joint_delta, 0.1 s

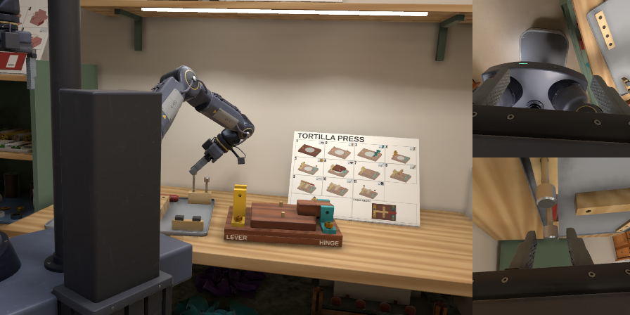R joints 62 43 -37 59 58 97 44, 275 -666 122, 57 43 -70, -60 80 0, 40. L joints -60 23 -6 75 -9 98 55, 304 -53 403, 0 0 -100, 0 -100 0, 110. Torso joints 579. Base. Camera -739 433 436, 59 -78 -17, -79 -61 4

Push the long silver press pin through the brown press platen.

R500499500500499501500460 B500500500
